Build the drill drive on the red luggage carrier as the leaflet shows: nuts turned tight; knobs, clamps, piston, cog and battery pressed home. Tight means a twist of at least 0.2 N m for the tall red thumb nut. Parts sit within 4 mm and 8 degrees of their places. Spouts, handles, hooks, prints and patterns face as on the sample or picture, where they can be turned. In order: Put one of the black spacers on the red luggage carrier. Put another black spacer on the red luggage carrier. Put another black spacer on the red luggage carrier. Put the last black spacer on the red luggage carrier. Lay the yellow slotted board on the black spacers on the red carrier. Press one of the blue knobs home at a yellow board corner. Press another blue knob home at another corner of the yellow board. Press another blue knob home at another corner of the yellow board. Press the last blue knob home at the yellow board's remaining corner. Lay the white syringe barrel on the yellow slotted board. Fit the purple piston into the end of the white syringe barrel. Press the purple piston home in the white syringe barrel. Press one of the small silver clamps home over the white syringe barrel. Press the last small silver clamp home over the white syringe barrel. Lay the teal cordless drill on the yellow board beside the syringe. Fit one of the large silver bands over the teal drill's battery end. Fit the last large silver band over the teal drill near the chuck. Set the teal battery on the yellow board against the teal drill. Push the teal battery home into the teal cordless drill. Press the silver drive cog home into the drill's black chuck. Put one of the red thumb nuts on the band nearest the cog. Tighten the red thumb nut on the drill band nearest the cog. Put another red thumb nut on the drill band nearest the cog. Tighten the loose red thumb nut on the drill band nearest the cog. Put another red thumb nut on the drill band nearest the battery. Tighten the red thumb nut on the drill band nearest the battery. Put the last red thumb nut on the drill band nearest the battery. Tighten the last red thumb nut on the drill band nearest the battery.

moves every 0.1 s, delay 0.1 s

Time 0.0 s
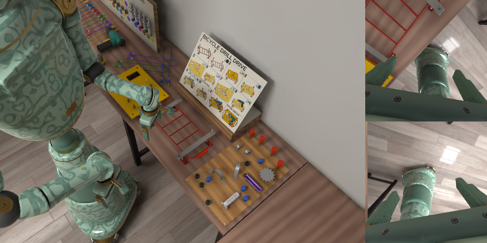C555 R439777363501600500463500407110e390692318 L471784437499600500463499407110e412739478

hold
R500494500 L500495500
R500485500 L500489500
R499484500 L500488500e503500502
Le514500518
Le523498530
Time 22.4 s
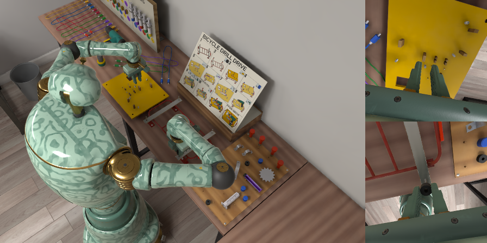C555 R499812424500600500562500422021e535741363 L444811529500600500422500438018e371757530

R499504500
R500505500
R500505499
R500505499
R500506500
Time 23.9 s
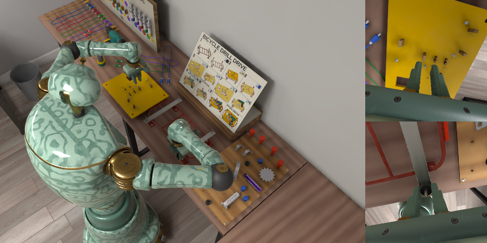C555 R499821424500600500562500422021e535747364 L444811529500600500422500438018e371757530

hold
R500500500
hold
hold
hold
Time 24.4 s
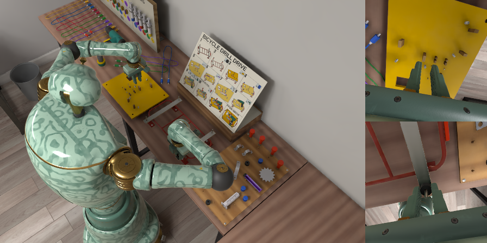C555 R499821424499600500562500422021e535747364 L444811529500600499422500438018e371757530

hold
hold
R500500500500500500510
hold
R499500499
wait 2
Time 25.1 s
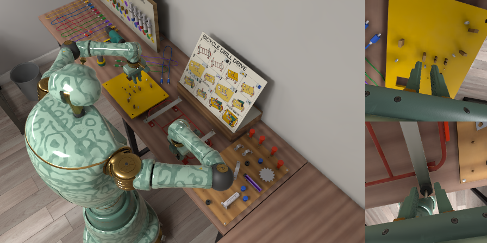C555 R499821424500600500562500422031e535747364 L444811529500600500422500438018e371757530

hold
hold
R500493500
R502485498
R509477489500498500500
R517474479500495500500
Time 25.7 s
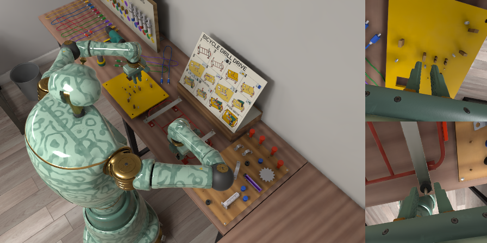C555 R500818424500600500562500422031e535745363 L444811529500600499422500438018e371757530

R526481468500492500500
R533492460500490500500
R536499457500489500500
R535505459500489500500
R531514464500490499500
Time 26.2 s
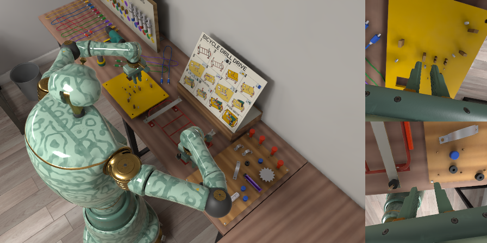C555 R514810407499600500573501432031e530742337 L445811529500600499422500438018e371757530

R524522471500492499500
R514522482
R505517493
R501509499
hold
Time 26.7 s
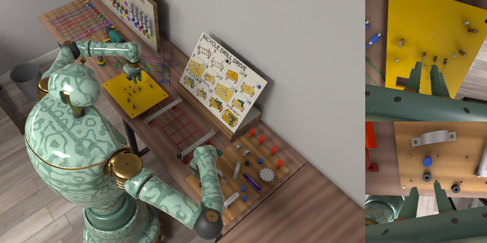C555 R524820394500600501580501441031e523745324 L444811529500600500422500438018e371757530

hold
hold
hold
R500503500
R500508500
R500515500
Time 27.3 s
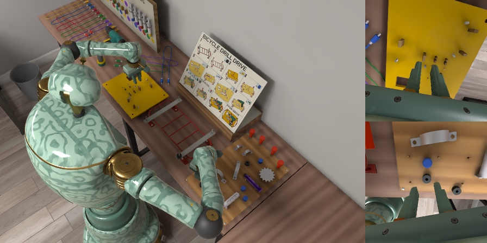C555 R525821394500600500580500440031e523745324 L444811529500600500422500438018e371757530

R500521499499500500500
R501524499
R500523499
R500517500
R500510500
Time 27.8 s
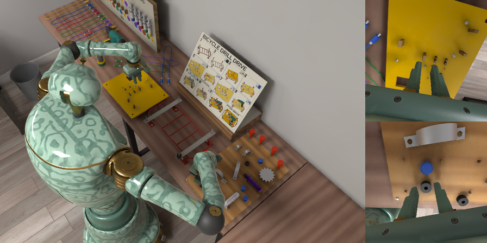C555 R525833394500600499580500440031e525748328 L444811529500600500422500438018e371757530

hold
hold
R499500500
R499500500500500500481
hold
hold
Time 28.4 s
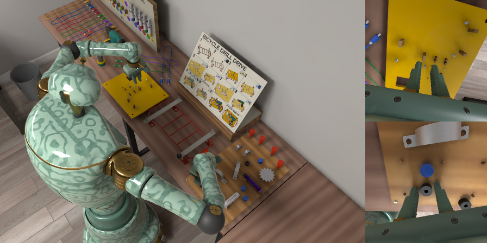C555 R525835394500600499580500440021e525749329 L444811529500600500422500438018e371757530

hold
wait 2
R500492500
R500484501
R502472507
R503463516
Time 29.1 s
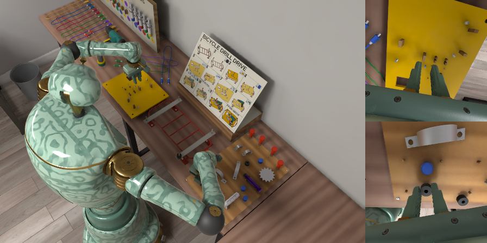C555 R525830395500600500580500440021e525748328 L444811529500600500422500438018e371757530

R506465529e512489521
R510473542
R512483550
R512489554
R512491554
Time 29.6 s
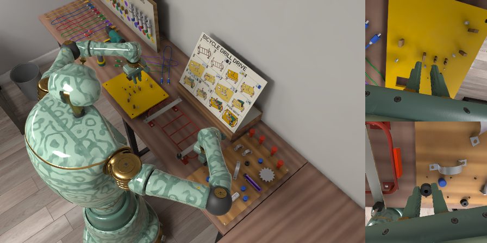C555 R530815415500600499580500440021e531744342 L444811529500600500422500438018e371757530

R512492553
R512492554
R512493553
R511494551
R511496546
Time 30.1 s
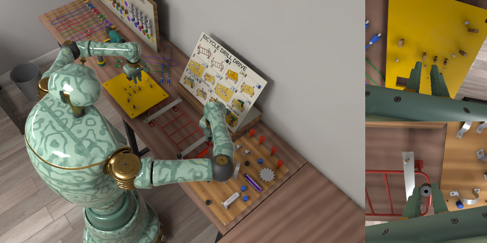C555 R536811444499600499580500440021e535742370 L444811529500600500422500438018e371757530

R508501532
R505505518
R502504507
hold
hold
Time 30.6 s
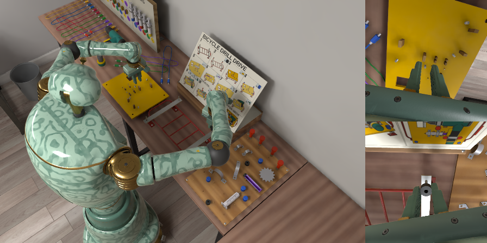C555 R539812456500600499580500440021e533744385 L445811529500600500422500438018e371757530

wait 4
R500499499
hold
hold
hold
R499500499
R499501500
R499503500500499499500
R499504500
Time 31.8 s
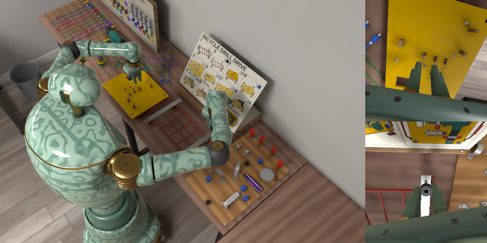C555 R539812456500600499580500440021e533744385 L444811529500600500422500438018e371757530

R499504499
R500505499
R500505499
R500505500
R500505500
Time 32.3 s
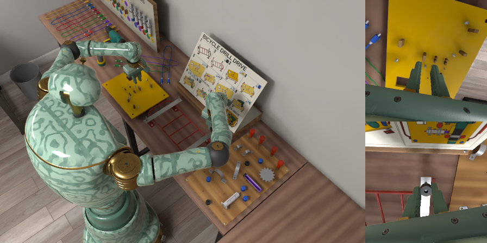C555 R539815456501600499581499441021e533745385 L444811529500600500422500438018e371757530

R499505500
R499505500
R500505499
R500505499
R500506499
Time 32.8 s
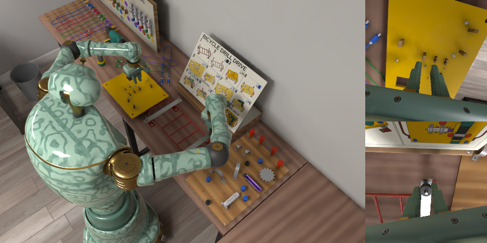C555 R539818456501600499581499441021e533747386 L444811529500600500422500438018e371757530

R500506500
R500505500
R499505500
R499505500
R500505499
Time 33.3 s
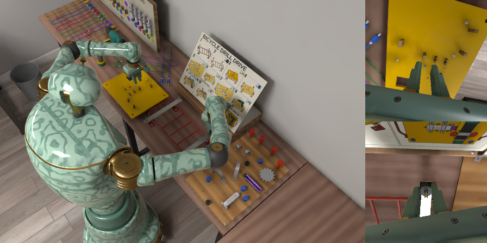C555 R539821456501600500581499441021e533749386 L444811529500600500422500438018e371757530

R500506499
hold
R500500500500500500500
hold
hold
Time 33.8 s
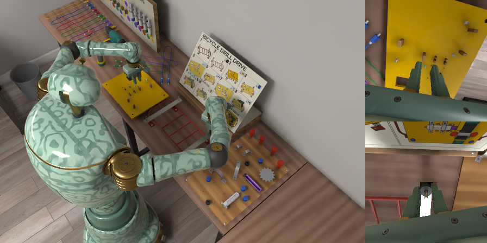C555 R539821456500600500581499441021e533749386 L444811529500600500422500438018e371757530

hold
hold
hold
R500500499500500500510
R499500499
hold
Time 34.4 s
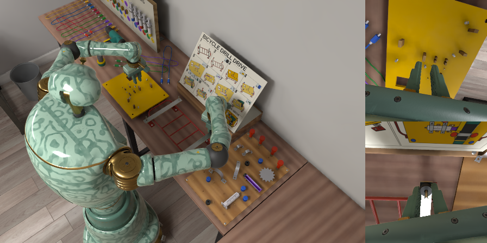C555 R539821456500600500581499441029e533749386 L444811529500600500422500438018e371757530

hold
hold
hold
R500493500
R500485497
R504478486
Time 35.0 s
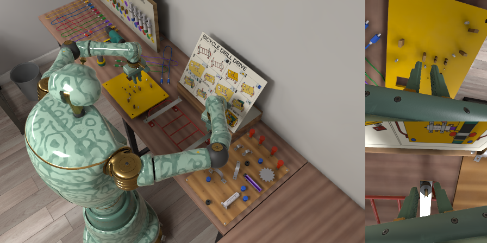C555 R539819456501600500581499441031e533748386 L444811529500600500422500438018e371757530

R510477473
R517488460
R524500452
R529509454
R535511460
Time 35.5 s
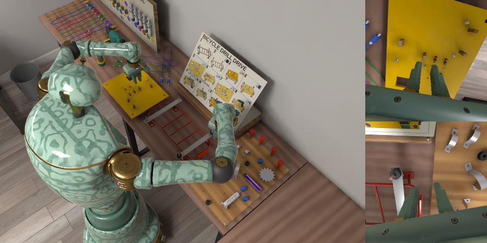C555 R547814438501600500581500441031e535745370 L444811529500600500422500438018e371757530

R542510468
R547509474
R547509479
R543508484
R532505490
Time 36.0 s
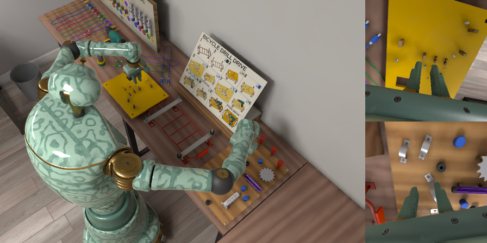C555 R571819423500600500581500441031e535748361 L444811529500600500422500438018e371757530

R521503494
R509501498
hold
R500499500
hold
R500500500
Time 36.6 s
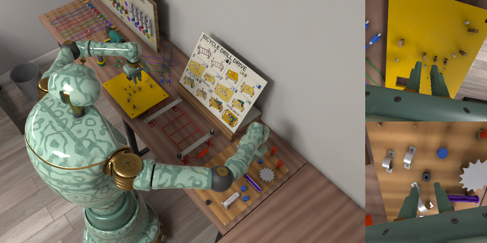C555 R578820420500600500581500441031e535750364 L444811529500600500422500438018e371757530

R500503500
R500507500
R501514501
R502521502501501500500
R502524502
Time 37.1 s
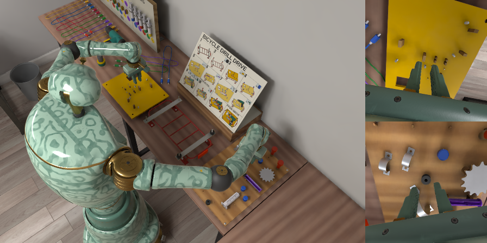C555 R579825421500600500581500441031e535752365 L444811529500600500422500438018e371757530

R502523501
R501517500
R500509499e500501503
R500504500
hold
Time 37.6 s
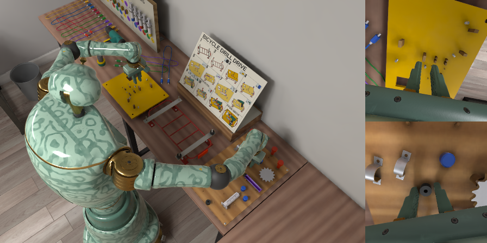C555 R580834421500600500580500441031e534757369 L444811529500600500422500438018e371757530

R499500500
R499499499500500500481
hold
hold
hold
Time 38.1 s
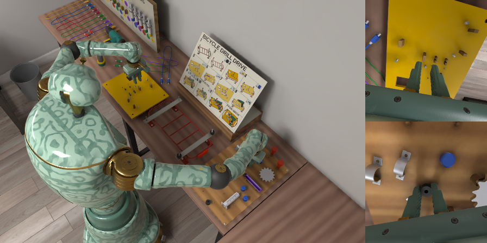C555 R580834421500600500580500441021e534756369 L444811529500600500422500438018e371757530

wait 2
R500494500
R499486500
R494474502
R487466505
R474467511
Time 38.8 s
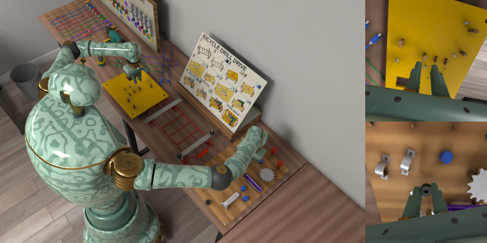C555 R578827422501600501580500440021e534754367 L445811529500600500422500438018e371757530

R461473517
R453483520
R449492522
R448496523
R448496523e501493513
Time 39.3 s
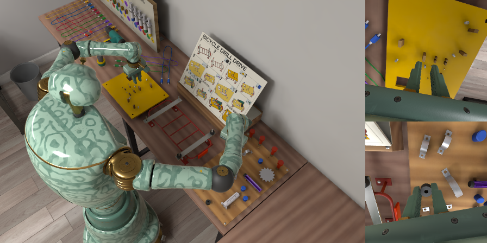C555 R559817430501600500580499440021e535747363 L444811529500600499422500438018e371757530

R448496523
R448496523
R449497522
R448497522
R449496523
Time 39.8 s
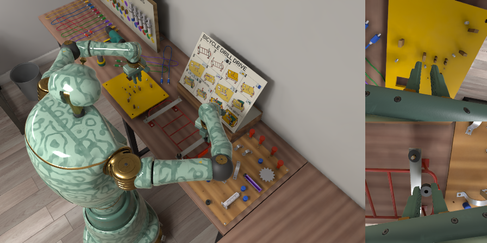C555 R529815444501600500580499440021e535744372 L444811529500600500422500438018e371757530

R449496523
R448496522
R449496522
R450496522
R450496522
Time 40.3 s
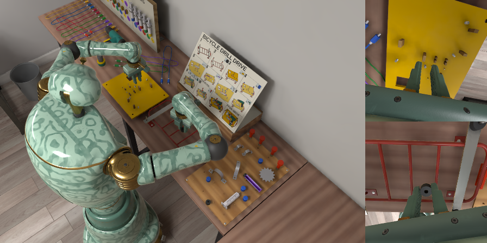C555 R501813456501600500580499440021e532742390 L444811529500600500422500438018e371757530

R449496522
R450496523
R450496523
R450496522500500500500
R454498520
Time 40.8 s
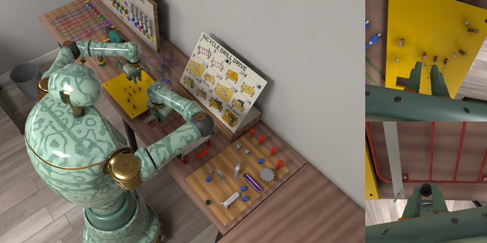C555 R474811469501600500580499440021e521739412 L444811529500600500422500438018e371757530

R461500517
R474503511
R486505505
R494503502
hold
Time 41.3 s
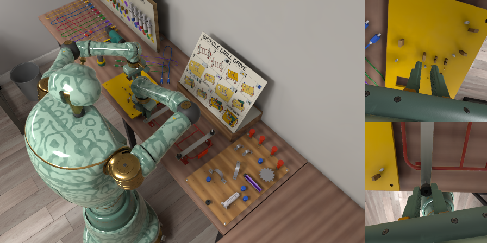C555 R459812475501600500580499440021e509739426 L444811529500600500422500438018e371757530

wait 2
R500500499
R500501498
R500502498500500501500
R500503499
R500504500
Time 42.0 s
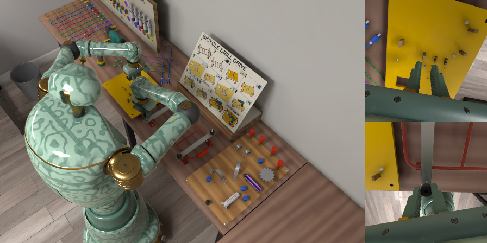C555 R458813475501600500580500440021e509740426 L444811529500600499422500438018e371757530

R500505500
R500506499
R500506499
R500505500
R500505500
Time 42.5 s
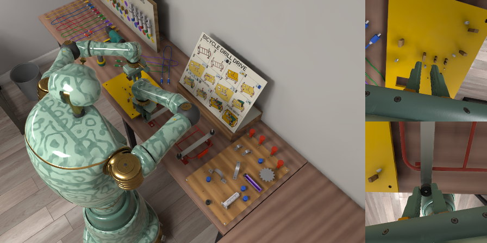C555 R459816475500600500580500440021e509742426 L444811529500600500422500438018e371757530

R500505500
R500506500
R500506499
R500505499
R500505500
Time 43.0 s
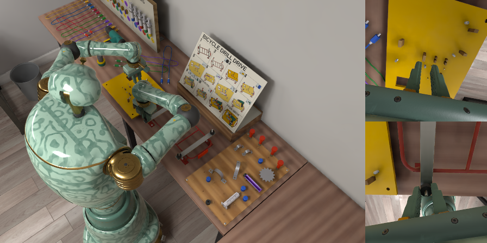C555 R458819475500600500580500440021e508744426 L444811529500600500422500438018e371757530

R500505500
R500505500
R500506499
R500506499
hold
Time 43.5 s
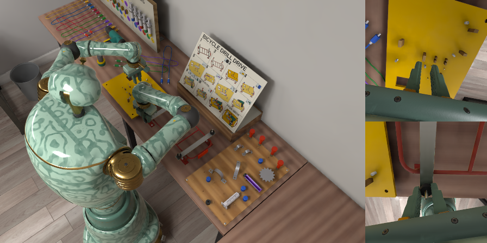C555 R458821475500600500580500440021e508746426 L444811529500600500422500438018e371757530

R500500500
hold
hold
hold
hold
hold
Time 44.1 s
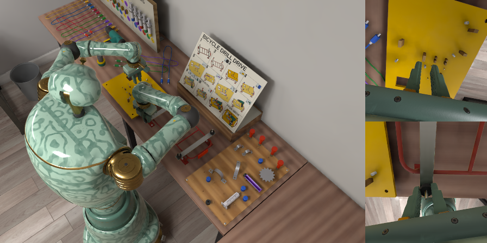C555 R458821475500600500580500440021e508745426 L444811529500600500422500438018e371757530

R500500499500500500511
hold
hold
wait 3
R501490499
R503481496
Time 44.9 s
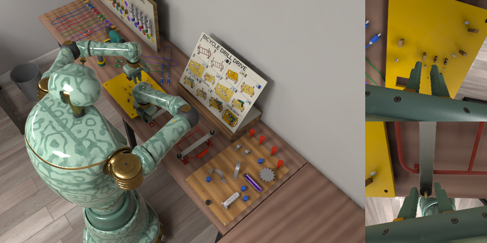C555 R459821475500600500580500440032e508746426 L444811529500600500422500438018e371757530

R511474485500502500500
R520474472500506500500
R527481461499508500500
R501500498500500500503
hold
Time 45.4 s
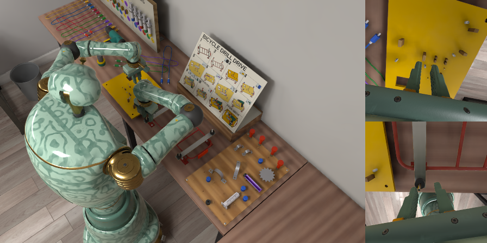C555 R461814472500600501580501439032e511740423 L444811529500600499422500438018e371757530

hold
hold
hold
R502492496500500500496
R506485490500501500500
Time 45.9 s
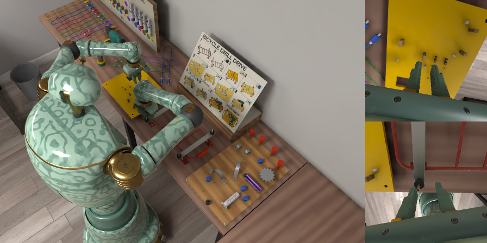C555 R461814472499600501579501439035e512740423 L444811529500600499422500438018e371757530

R516484477500505500500
R526489464499508500500
R531495456499510500500
R532499454499511500500
R532501454499511500500
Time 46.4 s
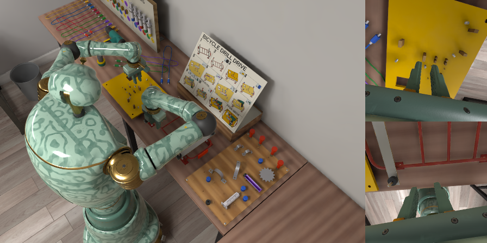C555 R471808458500600501573501432031e522733410 L444811529500600499422500438018e371757530

R532501454499510500500e523500448
R533501454499510500500e519502445
R533501454499511499500e515502442
R533501454499511499500
R532501454499510500500
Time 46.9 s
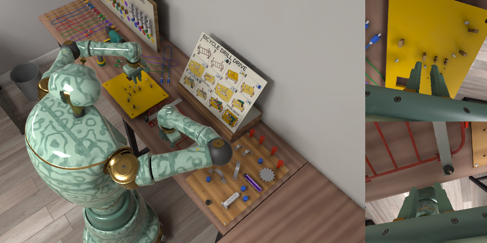C555 R490808432500600501556501417031e534733380 L445811529500600499422500438018e371757530

R532502454499510500500
R532502455499510500500
R533501454499511499500
R533501454499511499500
R533501454499510499500
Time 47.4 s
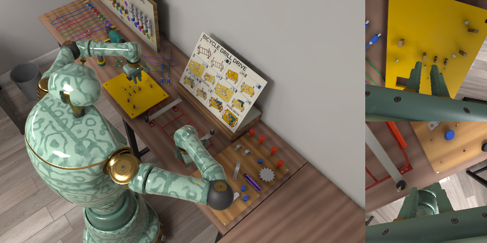C555 R508809407500600501539501408031e532736344 L444811529500600499422500438018e371757530

R533502454499510500500
R533503454499511500500
R533504454499511499500
R531512457499510499500
R528520462499508499500
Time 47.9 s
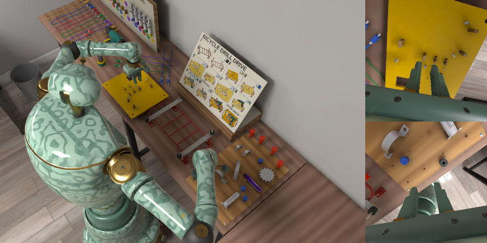C555 R525811383500600501521501402031e515743314 L444811529500600499422500438018e371757530

R518523475499505499500e486508489
R507520489
R502512497
hold
hold
